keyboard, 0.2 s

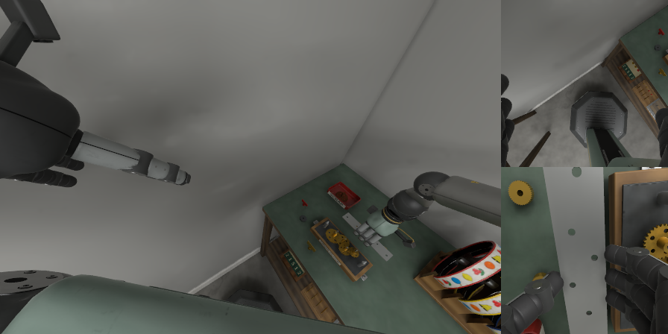R 456 665 247, -4 100 -2, -87 -4 -50, 36, tips 0 -28 145, 23 26 147, 0 26 147, -23 26 147. L -163 158 139, 6 91 42, 99 0 -15, 126, tips 0 76 145, 23 -74 147, 0 -74 147, -23 -74 147. Base. Camera 751, 0 74 67, 100 0 0

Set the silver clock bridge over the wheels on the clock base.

R> a36 r19 s9 x14
